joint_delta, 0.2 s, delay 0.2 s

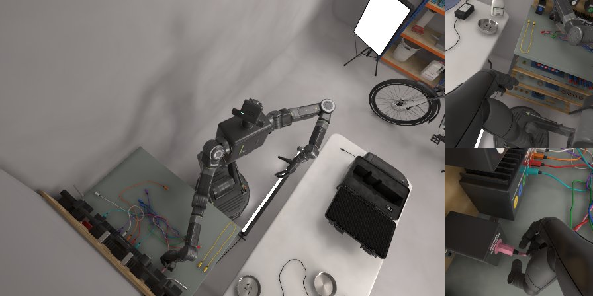R joints 30 28 32 59 -31 -87 133, 378 -720 32, 39 -45 -80, -91 -32 -26, 9, tips 17 30 107, 18 65 108, 7 43 74, -10 40 66, -21 40 59. L joints -54 108 47 133 132 -45 16, 237 134 258, -63 -41 -66, -71 65 27, 96, tips 15 12 123, 21 -106 124, 4 -106 125, -13 -107 122, -28 -104 102. Torso joints 394. Base. Camera 539 -696 1720, -35 35 -87, 53 84 13

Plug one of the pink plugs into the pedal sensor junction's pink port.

R499501500494502510499501t500500500i500500500m499500500r499500500l499500499 B500500500
